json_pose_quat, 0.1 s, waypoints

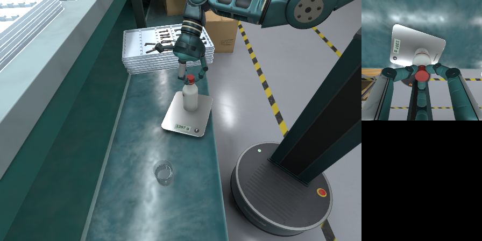R 308 -451 167, 0 0 -100, -96 -27 1, 22, tips 0 -18 151, 16 9 151, -19 11 151. Camera 691 -82 584, -42 -47 -77, -71 70 -4
{"arm": {"position": [0.308, -0.451, 0.167], "rotation": [0.003, 0.797, -0.604, 0.000], "gripper": 0.022, "thumb": [0.000, -0.018, 0.151], "index": [0.016, 0.009, 0.151], "middle": [-0.019, 0.011, 0.151]}}

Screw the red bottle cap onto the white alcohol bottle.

{"arm": {"position": [0.308, -0.448, 0.159], "rotation": [0.001, 0.509, -0.861, -0.003], "gripper": 0.008, "thumb": [0.000, 0.001, 0.141], "index": [-0.009, -0.005, 0.135], "middle": [0.009, -0.005, 0.134]}}
